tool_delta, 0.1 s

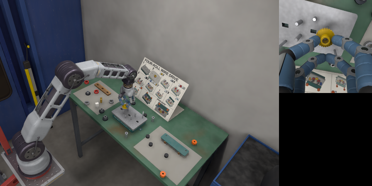R 4 1021 1079, 0 100 2, -87 -1 50, 19, tips 19 -16 147, 18 19 148, -18 6 143, -18 -6 143. Base. Camera 1156, 6 65 76, 100 -9 0

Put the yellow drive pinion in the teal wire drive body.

R522473519500501521486t500517493i500474489m500488494r500512494 B500500500
